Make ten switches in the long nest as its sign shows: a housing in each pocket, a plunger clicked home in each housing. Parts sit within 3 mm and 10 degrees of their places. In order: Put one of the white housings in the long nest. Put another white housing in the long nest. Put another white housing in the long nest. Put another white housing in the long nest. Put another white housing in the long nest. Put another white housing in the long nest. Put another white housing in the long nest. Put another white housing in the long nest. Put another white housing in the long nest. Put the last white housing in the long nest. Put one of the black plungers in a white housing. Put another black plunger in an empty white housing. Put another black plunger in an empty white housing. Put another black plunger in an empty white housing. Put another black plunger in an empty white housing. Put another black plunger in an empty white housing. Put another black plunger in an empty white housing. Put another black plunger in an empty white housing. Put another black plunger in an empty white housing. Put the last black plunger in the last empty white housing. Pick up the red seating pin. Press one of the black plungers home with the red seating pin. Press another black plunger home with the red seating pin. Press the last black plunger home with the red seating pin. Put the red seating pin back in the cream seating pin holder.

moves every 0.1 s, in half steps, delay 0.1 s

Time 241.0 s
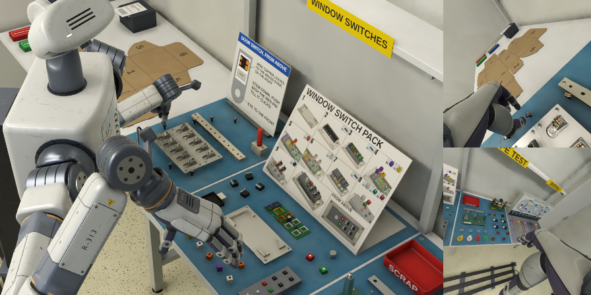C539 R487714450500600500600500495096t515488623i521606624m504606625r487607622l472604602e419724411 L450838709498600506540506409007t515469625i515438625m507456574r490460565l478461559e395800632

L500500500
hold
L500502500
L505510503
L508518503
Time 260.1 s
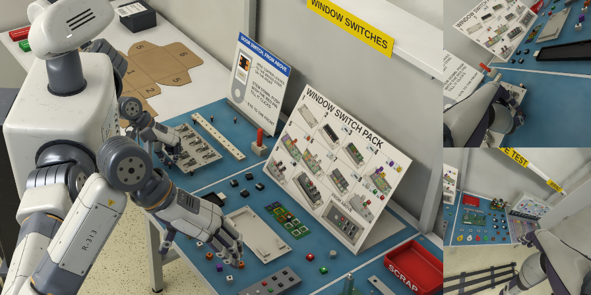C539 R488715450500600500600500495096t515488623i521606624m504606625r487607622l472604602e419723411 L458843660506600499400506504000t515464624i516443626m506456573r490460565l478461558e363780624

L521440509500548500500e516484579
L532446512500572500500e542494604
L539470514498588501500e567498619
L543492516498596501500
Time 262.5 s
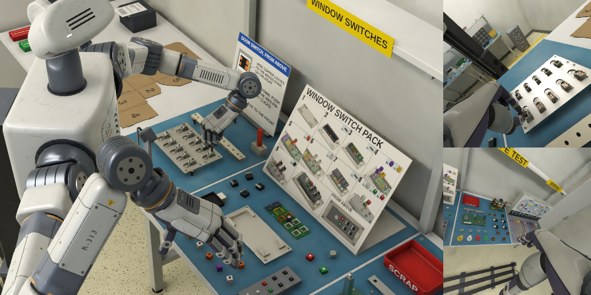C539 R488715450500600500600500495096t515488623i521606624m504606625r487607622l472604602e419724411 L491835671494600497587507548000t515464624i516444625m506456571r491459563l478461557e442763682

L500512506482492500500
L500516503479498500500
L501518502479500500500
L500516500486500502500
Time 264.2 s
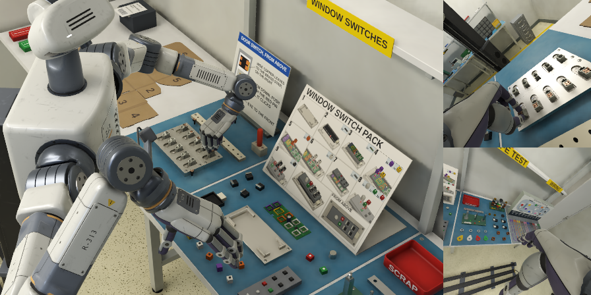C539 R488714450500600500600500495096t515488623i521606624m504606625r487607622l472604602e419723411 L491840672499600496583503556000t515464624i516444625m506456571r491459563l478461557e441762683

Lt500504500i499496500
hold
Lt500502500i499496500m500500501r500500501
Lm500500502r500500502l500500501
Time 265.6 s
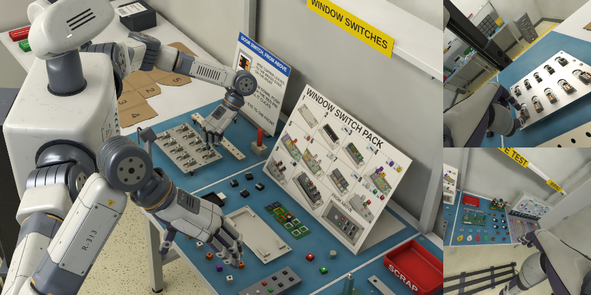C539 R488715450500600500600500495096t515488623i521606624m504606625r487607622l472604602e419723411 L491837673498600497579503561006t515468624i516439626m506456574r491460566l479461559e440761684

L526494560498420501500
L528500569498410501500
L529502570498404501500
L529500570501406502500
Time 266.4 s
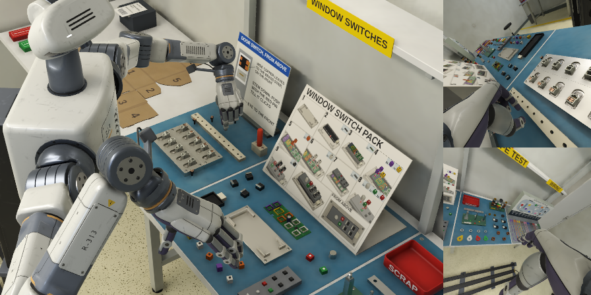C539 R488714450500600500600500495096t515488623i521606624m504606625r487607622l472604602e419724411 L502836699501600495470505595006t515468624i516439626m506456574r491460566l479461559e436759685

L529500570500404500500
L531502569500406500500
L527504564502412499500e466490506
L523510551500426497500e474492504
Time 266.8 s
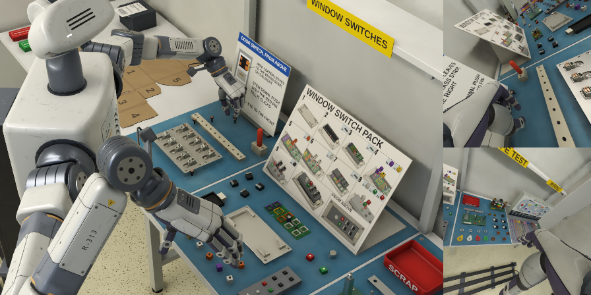C539 R488714450500600500600500495096t515488623i521606624m504606625r487607622l472604602e419724411 L506836712503600496423505563006t515468624i516439626m506456574r491460566l479461559e430758686

L517514538502446499500
L511516519502468499500
hold
hold
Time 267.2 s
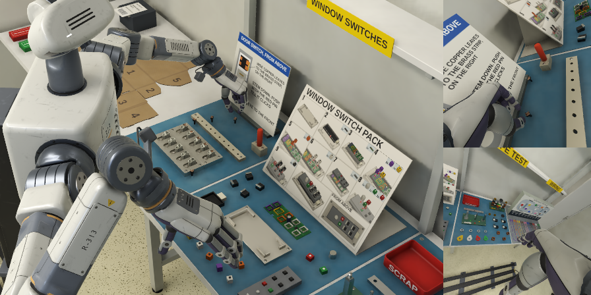C539 R487714450500600500600500495096t515488623i521606624m504606625r487607622l472604602e419724411 L510838720505600498404506528006t515468624i516439626m506456574r491460566l479461559e427758686

L500500500
hold
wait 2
Le496516493
Le493534485
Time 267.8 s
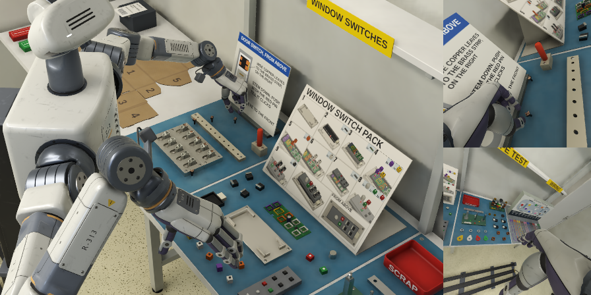C539 R488715450500600500600500495096t515488623i521606624m504606625r487607622l472604602e419724411 L510839720505600498404506527006t515468624i516439626m506456574r491460566l479461559e427758686

Le494546478
Le497546476
Le503546473
Le506546473
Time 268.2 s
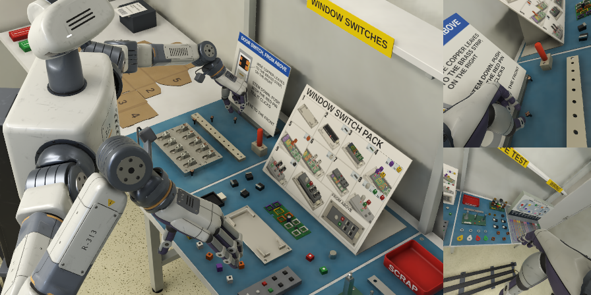C539 R487714450500600500600500495096t515488623i521606624m504606625r487607622l472604602e419723411 L510839720506600498404506527006t515468624i516439626m506456574r491460566l479461559e426766682

Le511546470
Le512540471
hold
hold
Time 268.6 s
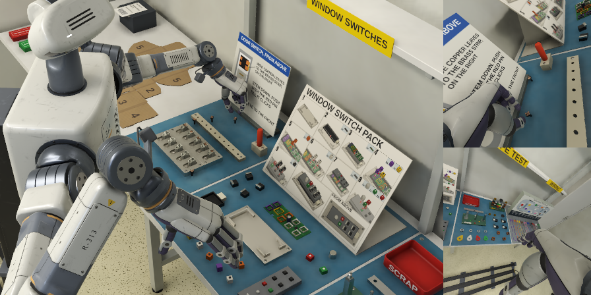C539 R488714450500600500600500495096t515488623i521606624m504606625r487607622l472604602e419723411 L510839720506600498404506527006t515468624i516439626m506456574r491460566l479461559e428774677

hold
L499508496500488500500t500502500i499498500
L499518490500478500500
L498524489500478500500i500498500
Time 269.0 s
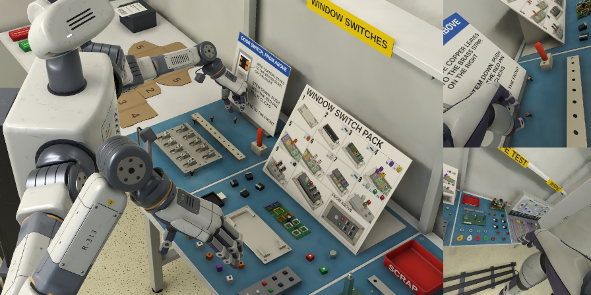C539 R488714450500600500600500495096t515488623i521606624m504606625r487607622l472604602e419724411 L510839720506600498403506525006t515468624i515438625m506456574r491460566l479461559e427776676

L500520494500486500500i500499500
L499516498
L500512500
hold
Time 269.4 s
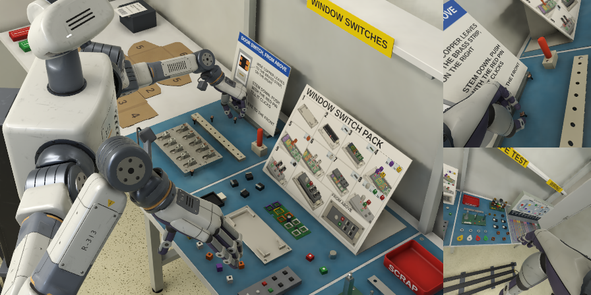C539 R487714450500600500600500495096t515488623i521606624m504606625r487607622l472604602e419724411 L510843719506600499401506514008t514470624i515437625m506456574r491460566l479461559e424778674

L500502500
hold
hold
hold
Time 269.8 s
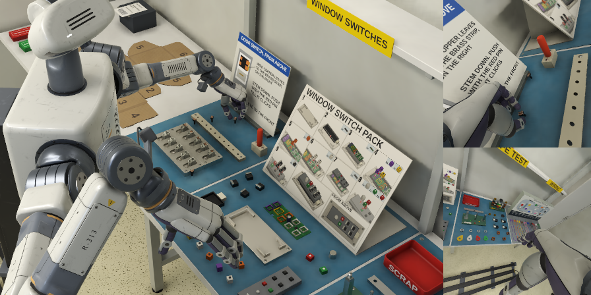C539 R488714450500600500600500495096t515488623i521606624m504606625r487607622l472604602e419724411 L510844719505600499401506514008t514470624i515437625m506456574r491460566l479461559e425779674

L502500499
L500500497
hold
hold
hold
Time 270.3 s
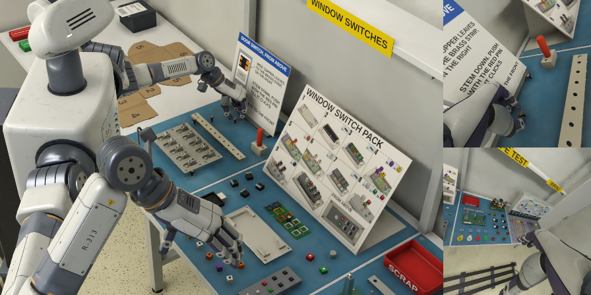C539 R488714450500600500600500495096t515488623i521606624m504606625r487607622l472604602e419724411 L510844718506600499401506514008t514470624i515437625m506456574r491460566l479461559e424779673

Lt500495500i500505500
hold
Lt500495500i500505500
Lt501495500i501505500
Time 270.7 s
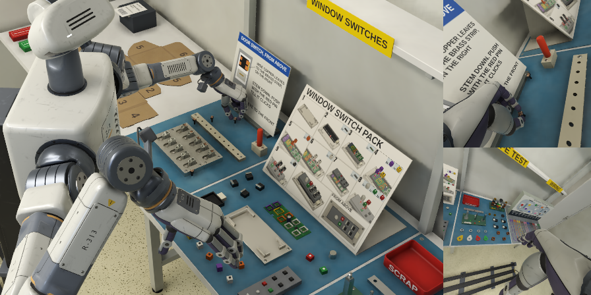C539 R488714450500600500600500495096t515488623i521606624m504606625r487607622l472604602e419724411 L510844718506600499401506514002t515466624i516441626m506456574r491460566l479461559e424779673

Li501505500
Lt500499500i500503500
Lt500498499i500503499m500500499r499499499l500500499
Li500503498m500500498r499499498l500500498
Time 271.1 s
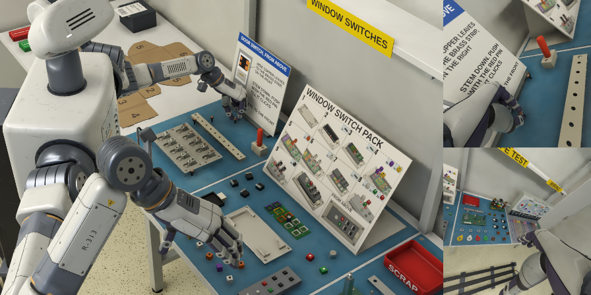C539 R487714450500600500600500495096t515488623i521606624m504606625r487607622l472604602e419724411 L510844718506600499401506514000t515465625i516443626m506456574r491460566l479461559e424779673

L496492498500498500500t501494499i501505499m500500497
L490476495500494500500r500500498
L471456488500486500500
L443440478500472500500e397494491
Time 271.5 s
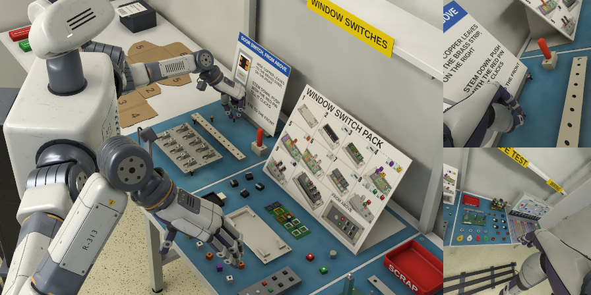C539 R488715450500600500600500495096t515488623i521606624m504606625r487607622l472604602e419724411 L509841718505600499401506511000t515464625i516444627m506456571r490460563l479461557e422778674

L413446467500460500500e369500471
L392468459500450500500
L381488452499442498500
L377498450499440498500
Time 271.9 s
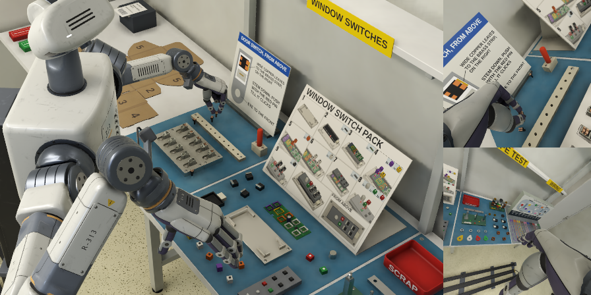C539 R487714450500600500600500495096t515488623i521606624m504606625r487607622l472604602e419723411 L491832711505600501402505483000t515464625i516444627m506456571r490460563l479461557e399778668

L377500450498440501500e395530379
L379500452498440501500e416534367
L390502456498444501500
L403508462498454501500
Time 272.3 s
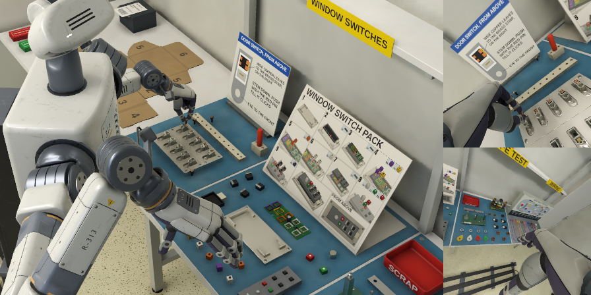C539 R487714450500600500600500495096t515488623i521606624m504606625r487607622l472604602e419723411 L467832701505600503417506445000t515464625i516444627m506456571r490460563l479461557e377783645

L430514471498466501500
L461520483500480500500
L486518493
hold
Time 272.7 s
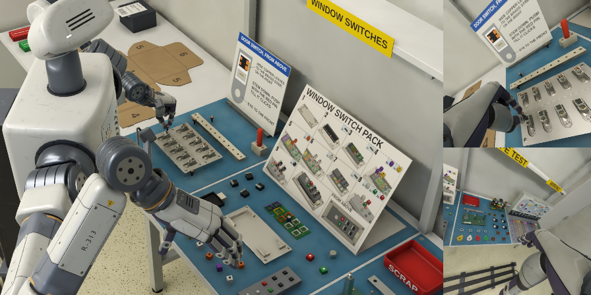C539 R487715449500600500600500495096t515488623i521606624m504606625r487607622l472604602e419723411 L455834696505600504430506429000t515464625i516444627m506456571r490460563l479461557e371787626

L500504500498500501500
L500500500t500496499i501506498m500500499l500499499
hold
L500500500502502499500
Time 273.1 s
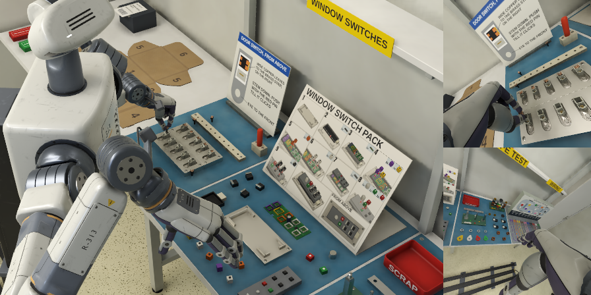C539 R487714450500600500600500495096t515488623i521606624m504606625r487607622l472604602e419723411 L455835696504600503430505428000t515464625i516444626m506456570r490460563l479460557e371787625

L497502500502512493500
L494504500502520487500
L491508502500516484500
L494512502496506483500
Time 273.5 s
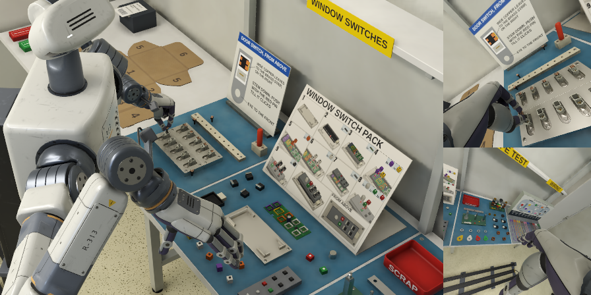C539 R488715450500600500600500495096t515488623i521606624m504606625r487607622l472604602e419723411 L454835696510599504425510435000t515464625i516444626m506456570r490460563l478460556e368784626

L496518501493502480500
L498518501492500478500
L498516501
L498508501
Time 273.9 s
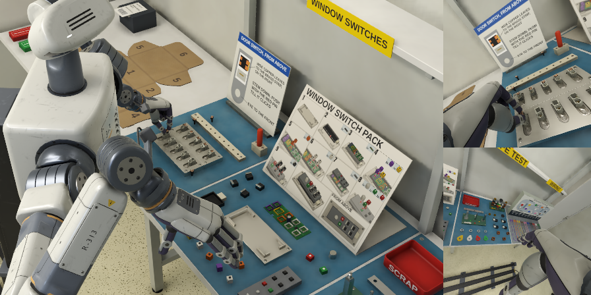C539 R488715450500600500600500495096t515488623i521606624m504606625r487607622l472604602e419724411 L454839696523597499426517435000t515464625i516444626m506456570r490460563l478460556e364780628

L499504498501500504500
L499502498502500509500
L502502499505500514500
L502502499509500519500
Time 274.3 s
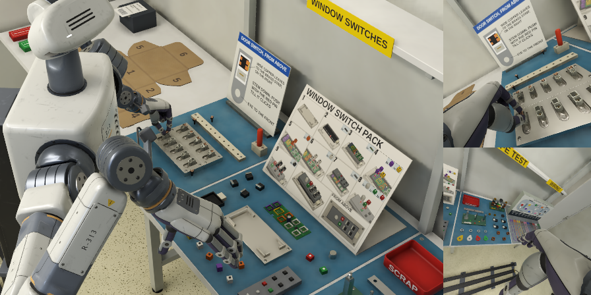C539 R487714450500600500600500495096t515488623i521606624m504606625r487607622l472604602e419723411 L454840696521598500426516435000t515464625i516444626m506456570r490460563l478460556e365780628

L504500499507500518500
L503500500505500512500
hold
L500500500
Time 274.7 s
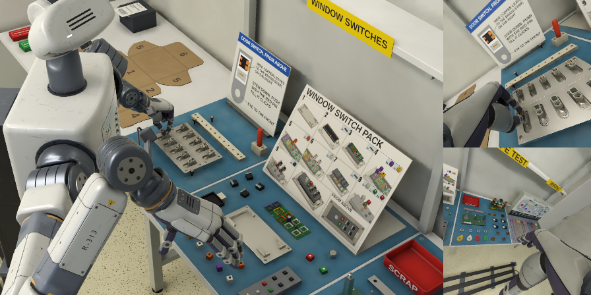C539 R488715450500600500600500495096t515488623i521606624m504606625r487607622l472604602e419723411 L454840696510599504424510436000t515464625i516444626m506456570r490460563l478460556e367783627

hold
hold
Lt500498499i500502499
Lt501500500i500501500
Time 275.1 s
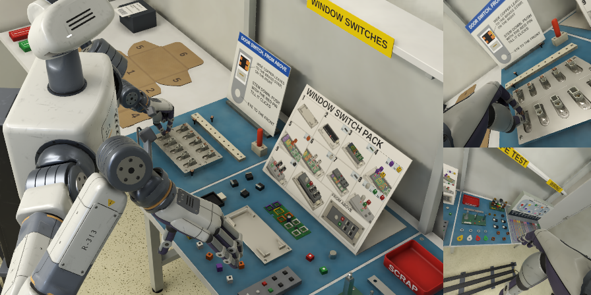C539 R488714450500600500600500495096t515488623i521606624m504606625r487607622l472604602e419723411 L454840696510599504424510436000t515464625i516444626m506456570r490460563l478460556e367783627

Lt500502500i500498500
Lt500504500i500496500
Lt499506499i499493499m500500501r500500501l500500501
Lt500503499i499495499m500500502r500500502
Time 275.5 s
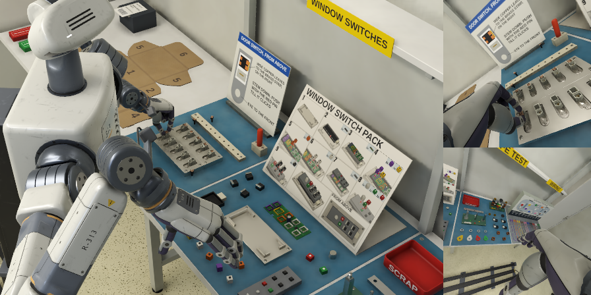C539 R488714450500600500600500495096t515488623i521606624m504606625r487607622l472604602e419723411 L454840696510599504424510436003t515467625i516442626m506456570r490460563l478460556e367783627

Lt500500499m500500502l500500502
Li499500500m500500502r500500502
Lm500500502
Ll501501501
L503490500500498500500i500501500
L507474505500496500500m500500501
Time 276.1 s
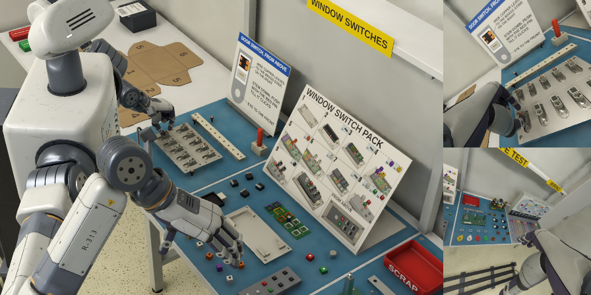C539 R488714450500600500600500495096t515488623i521606624m504606625r487607622l472604602e419723411 L454840696510599504424510436006t515468624i515438626m506456573r490460566l478460559e367783627

L527466519500486500500
L554472538500470503500
L585486556498456504500e616576526
L606496573500444506500e650580539
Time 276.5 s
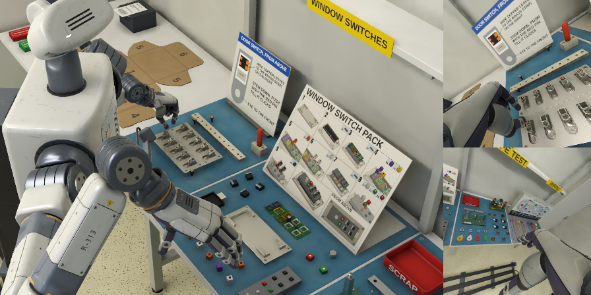C539 R487714450500600500600500495096t515488623i521606624m504606625r487607622l472604602e419723411 L459835699509599505431510428006t515468624i515439625m506456574r490460566l479461559e373788628

L614502579500440506500
L615508577498440504500
L595516563498448504500
L569522546498462504500
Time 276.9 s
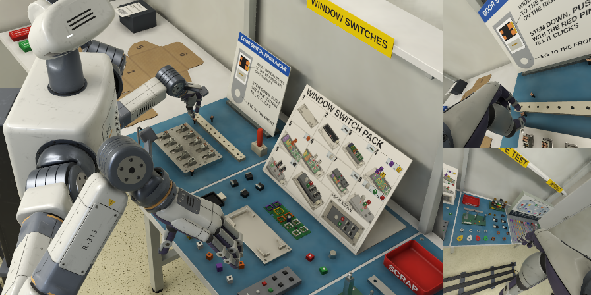C539 R488714450500600500600500495096t515488623i521606624m504606625r487607622l472604602e419723411 L479835714504600506463507407006t515468624i515439626m506456574r490460566l479461559e405802636

L538522525500478503500
L515512511
hold
hold
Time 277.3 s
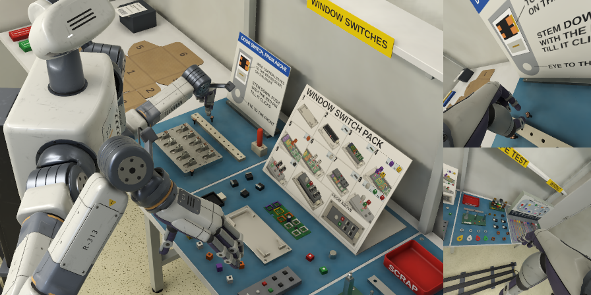C539 R488715450500600500600500495096t515488623i521606624m504606625r487607622l472604602e419723411 L489838721502600505480505402006t515468624i515439626m506456574r490460566l479461559e421803639

hold
L504512499t500502500i500497500
L509522498
L509526498
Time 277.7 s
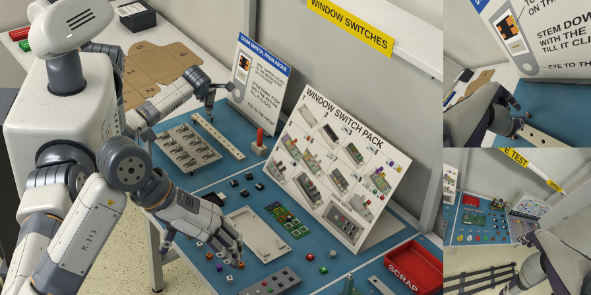C539 R488714450500600500600500495096t515488623i521606624m504606625r487607622l472604602e419723411 L489839721502600506480506402006t515468624i515439625m506456574r490460566l479461559e421803639

L506522498
L502516499
L502510499
L500506500
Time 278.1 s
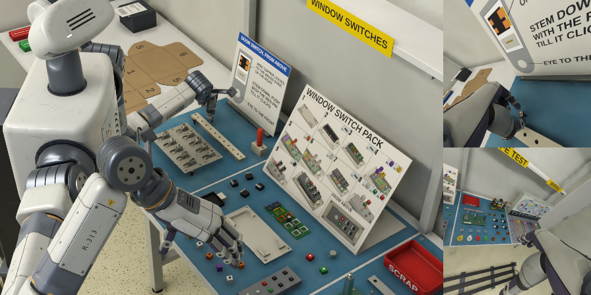C539 R488715450500600500600500495096t515488623i521606624m504606625r487607622l472604602e419724411 L490843720502600505480506402009t515470624i516436625m506456574r490460566l479461559e422804638

hold
hold
hold
Lt500496500i500505500
hold
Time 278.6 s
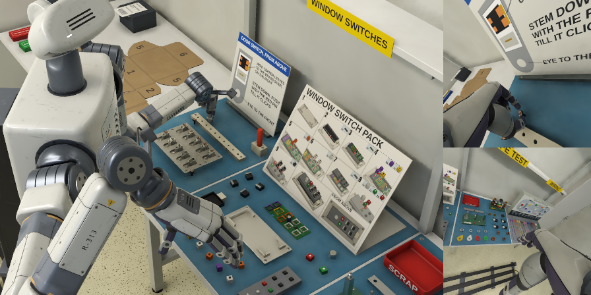C539 R488714450500600500600500495096t515488623i521606624m504606625r487607622l472604602e419723411 L490844720502600506480506402009t515470624i516437625m506456574r490460566l479461559e422804638

Lt500496500i500505500
Lt500496500i501506500
Li501505500
Lt500501500i500502499
